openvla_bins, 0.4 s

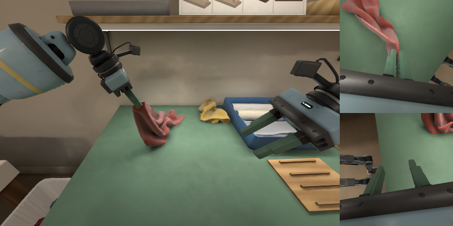R 183 62 278, -69 58 44, 1 -59 81, 51. L -107 -33 418, 39 66 64, 37 53 -77, 4. Base. Head 0 33. Camera 432, 0 -84 -54

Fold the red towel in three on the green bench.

123 119 133 126 113 150 117 132 109 89 127 146 136 10 128 128 128 128 128
